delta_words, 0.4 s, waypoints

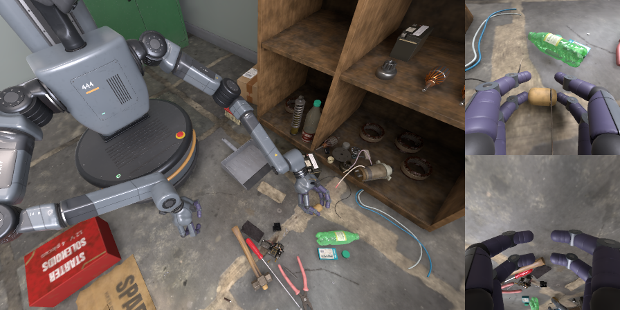R -244 910 329, 17 99 0, -1 0 100, 26, tips 22 -23 156, 22 23 156, -22 23 156, -22 -23 156. L 319 976 402, 44 64 -63, -82 0 -57, 42, tips 22 31 176, 22 -30 176, -22 -36 177, -22 36 177. Camera 1019, -7 80 60, 100 9 0

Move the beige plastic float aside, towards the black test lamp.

R right 0 open 1t500500500i500499500m500500500r500501500 L down 1 open 24t500512500i500488500m500515493r500483493
